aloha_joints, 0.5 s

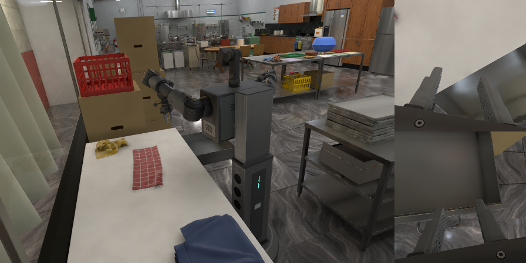R joints 97 54 -112 139 -46 -31 72, 446 -211 910, 43 38 -82, 90 -9 43, 40. L joints 112 16 -126 81 -63 32 4, 585 185 952, -11 -6 -99, 50 -87 0, 50. Torso joints 704. Base. Camera -1026 860 1604, 80 -45 -40, -51 -86 -5
[1.952, 0.277, -2.204, 1.414, -1.097, 0.562, 0.077, 0.45, 1.688, 0.949, -1.949, 2.429, -0.809, -0.536, 1.264, 0.37, 0.704, 0.000, 0.000, 0.000]

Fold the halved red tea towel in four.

[1.919, 0.209, -2.232, 1.279, -1.097, 0.635, 0.019, 0.45, 1.853, 0.513, -2.002, 2.366, -1.020, -0.461, 2.095, 0.39, 0.703, 0.000, 0.000, 0.000]
